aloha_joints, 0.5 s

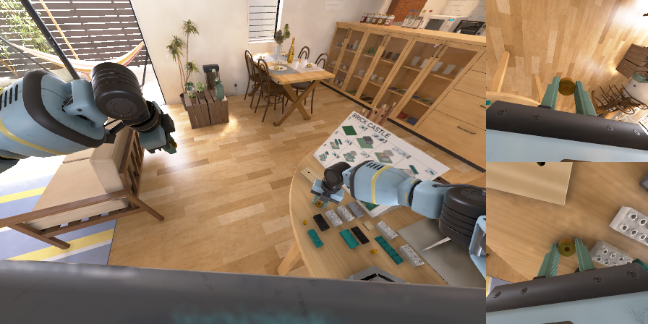R joints 80 38 -103 67 84 -60 -119, 515 -319 15, 0 0 -100, -48 -88 0, 29. L joints 96 52 -71 119 71 -94 -6, 476 236 363, 42 1 -91, 85 35 39, 27. Torso joints 503. Base. Head 3 45. Camera 114 4 670, 70 4 -71, 5 -100 0
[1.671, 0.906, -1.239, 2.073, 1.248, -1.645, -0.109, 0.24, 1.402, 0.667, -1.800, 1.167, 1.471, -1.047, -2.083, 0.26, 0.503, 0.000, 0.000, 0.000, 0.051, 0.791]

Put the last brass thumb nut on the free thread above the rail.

[1.671, 0.907, -1.239, 2.073, 1.248, -1.645, -0.109, 0.00, 1.543, 0.762, -1.828, 1.387, 1.456, -1.125, -1.993, 0.00, 0.503, 0.000, 0.000, 0.000, 0.052, 0.788]
